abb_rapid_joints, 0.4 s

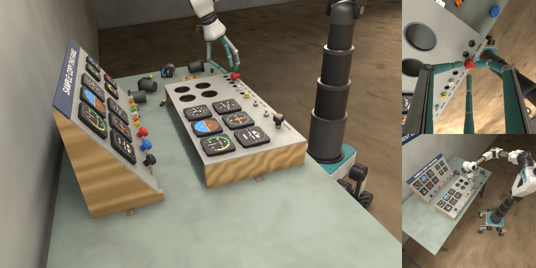R joints 52 51 -66 107 86 -95 -103, 439 -222 940, -32 16 -93, -84 40 36, 36, tips 0 -24 200, 21 12 200, -21 13 200. Torso joints 513. Base. Camera 1302 624 1392, -53 -66 -53, -74 66 -8
MoveAbsJ [51.6,50.9,-65.7,107.4,86.2,-95.0,-102.6], vmax, fine, tool0;
g_MoveTo 36.2;
Set_thumb [0.0,-24.4,199.9];
Set_index [21.1,12.3,199.5];
Set_middle [-21.3,12.6,199.7];
Set_torso [513.1];
Set_base [0.0,0.0,0.0];

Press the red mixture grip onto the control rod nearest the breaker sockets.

MoveAbsJ [50.8,50.7,-66.8,107.2,85.1,-93.9,-103.8], vmax, fine, tool0;
g_MoveTo 36.3;
Set_index [21.2,12.2,199.5];
Set_middle [-21.4,12.6,199.6];
Set_base [-0.1,0.0,0.0];
